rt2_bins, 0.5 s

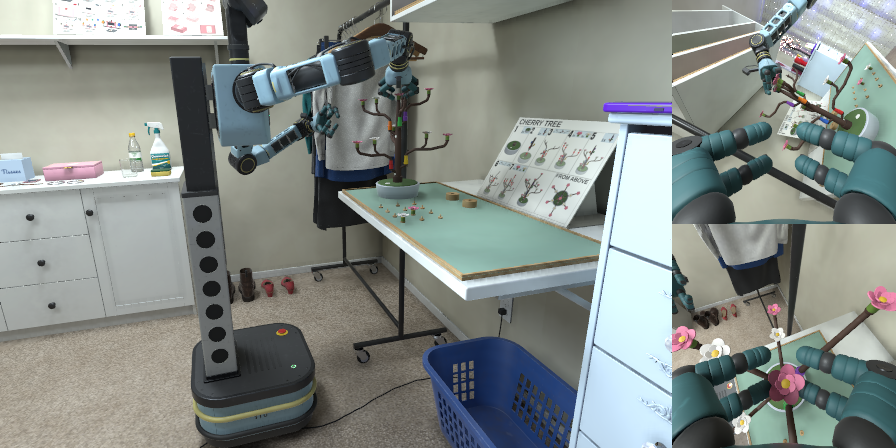R 568 -50 1164, 30 64 -71, 91 -41 0, 21, tips 19 -19 109, 19 18 109, -19 19 108, -19 -19 108. L 422 201 1091, 42 -89 18, -32 -33 -89, 20, tips 19 18 109, 19 -18 109, -19 -19 109, -19 19 109. Base. Camera -69 -1425 1168, 27 92 -29, 96 -29 -3

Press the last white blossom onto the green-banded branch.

0 117 92 153 128 128 128 207 128 128 128 128 128 128 128 128 129 128 128 129 128 128 128 128 128 128 208 128 128 128 128 128 128 128 128 128 128 128 128 128 128 128
